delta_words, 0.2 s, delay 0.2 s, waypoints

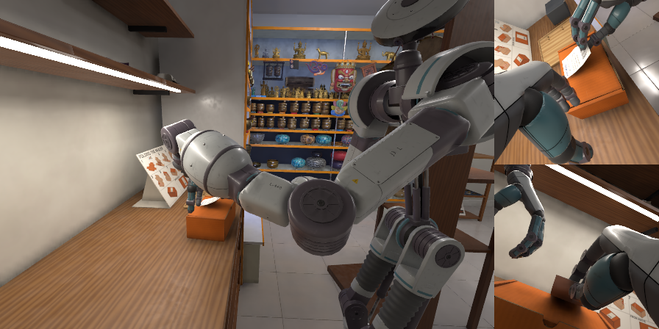R -90 339 934, -85 52 -13, -53 -85 8, 0, tips 21 52 152, 29 68 153, 6 67 153. L -174 312 756, 0 98 -17, 4 -17 -98, 69, tips 21 -13 153, 30 -102 155, 6 -103 155. Base. Camera 1316, 1 22 98, 100 -3 0

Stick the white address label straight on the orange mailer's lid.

R right 7 down 10 near 1 tipnear 1 tipright 3 open 1t501510497i500492497m500495497 L left 1 down 1 tipaway 0 open 1t501500499i500499500m500501500 B499500500
